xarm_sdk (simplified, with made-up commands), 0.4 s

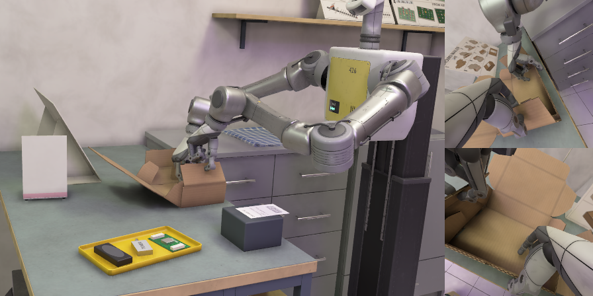R 580 -136 30, -35 14 -93, 94 5 -34, 36, tips 13 14 134, 16 86 136, 7 47 80, -11 44 71. L 604 20 104, 3 17 -99, -40 91 14, 0, tips 18 -41 121, 19 -59 125, 7 -47 69, -11 -45 61. Base. Camera 1139 1469 522, -37 -90 -22, -93 36 6
right.set_servo_cartesian([579.8, -136.1, 30.2, -159.8, -8.6, 90.0])
right.set_gripper_position(296)
right.move_thumb(12.6, 14.0, 134.3)
right.move_index(16.4, 85.9, 135.6)
right.move_middle(6.8, 46.8, 80.4)
right.move_ring(-10.8, 43.7, 71.3)
left.set_servo_cartesian([603.7, 20.0, 104.4, 171.7, 5.1, -157.1])
left.set_gripper_position(0)
left.move_thumb(18.2, -41.2, 121.3)
left.move_index(19.1, -58.8, 124.5)
left.move_middle(7.0, -47.4, 69.3)
left.move_ring(-10.9, -45.1, 61.3)
base.move(0.0, 0.0, 0.0)

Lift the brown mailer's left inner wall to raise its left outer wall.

right.set_servo_cartesian([580.9, -136.5, 23.6, -158.8, -8.5, 89.8])
right.set_gripper_position(354)
right.move_thumb(13.5, 17.9, 133.3)
right.move_index(16.2, 107.5, 134.0)
right.move_middle(6.8, 46.8, 80.5)
right.move_ring(-10.8, 43.8, 71.9)
left.set_servo_cartesian([605.1, 16.2, 120.7, 172.3, 5.3, -156.7])
left.set_gripper_position(3)
left.move_thumb(18.2, -41.2, 122.2)
left.move_index(20.0, -59.0, 124.6)
left.move_middle(7.0, -47.9, 70.3)
left.move_ring(-10.9, -44.2, 62.2)
base.move(0.2, -0.1, 0.0)
